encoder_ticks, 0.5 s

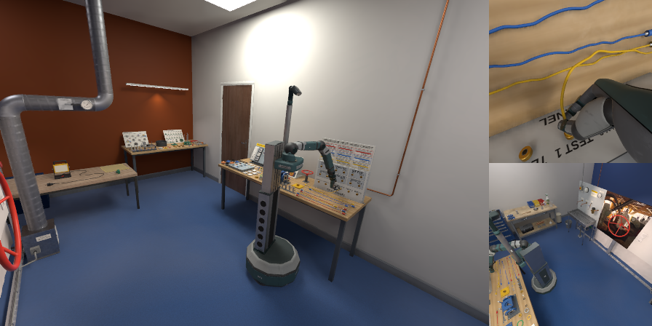R joints -57 81 68 2 -134, 461 549 872, 78 39 -50, -59 16 -79, 0, tips 18 39 124, 17 57 126, 6 45 63. Torso joints 857. Base. Camera 626 -1735 1711, -49 82 -28, 85 53 5
1402,2968,2826,2069,526,0,18,39,124,17,57,126,6,45,63,857,0,0,2048

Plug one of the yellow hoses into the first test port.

1400,2937,2885,2032,528,14,15,27,124,15,67,125,6,44,71,857,0,0,2049
